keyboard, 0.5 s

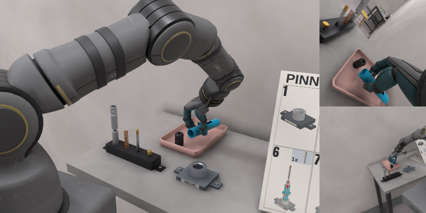R 99 431 859, 12 99 11, -64 0 77, 23, tips 13 20 105, 20 55 105, 6 56 105. Base. Camera 1284, 0 39 92, 100 1 0

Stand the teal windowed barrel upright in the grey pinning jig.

> a6 r13 w1 i3 e18 x15
